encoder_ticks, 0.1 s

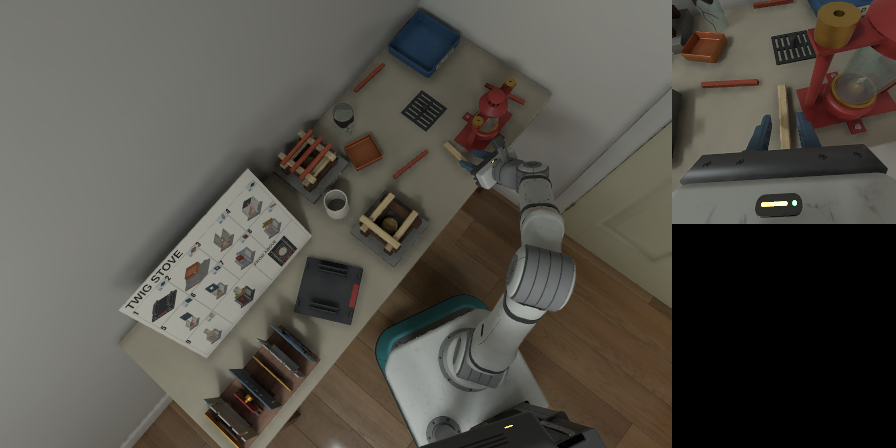R joints 42 14 123 72 40 64, 522 -229 49, 69 21 -70, 28 -96 0, 35. Torso joints 302. Camera 142 218 1340, 28 -4 -96, -42 -90 -9
2523,2208,3450,2871,2502,2780,35,302

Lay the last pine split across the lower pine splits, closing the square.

2500,2245,3444,2922,2479,2738,23,302
